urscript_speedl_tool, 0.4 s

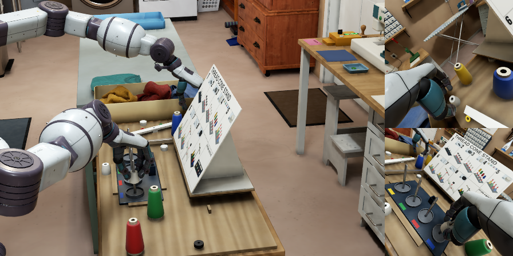R -197 873 1615, 2 100 2, 87 -3 49, 18, tips 21 37 153, 34 75 155, 9 76 154. L -16 893 2188, 0 100 0, -99 0 15, 39, tips 21 -28 153, 33 -88 155, 9 -88 154. Base. Camera 971, -1 41 91, 100 2 0

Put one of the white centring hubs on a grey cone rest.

speedl(in_tool([-0.001, -0.002, 0.082, 0.00, 0.00, 0.00]), a=5) # right
rq_move(248) # right
set_thumb([0.000, 0.000, 0.000]) # right
set_index([0.000, 0.000, 0.000]) # right
set_middle([0.000, 0.000, 0.000]) # right
speedl(in_tool([0.000, 0.000, 0.000, 0.00, 0.00, 0.00]), a=5) # left
rq_move(171) # left
set_thumb([0.000, 0.000, 0.000]) # left
set_index([0.000, 0.000, 0.000]) # left
set_middle([0.000, 0.000, 0.000]) # left
set_base([0.000, 0.000, 0.000])
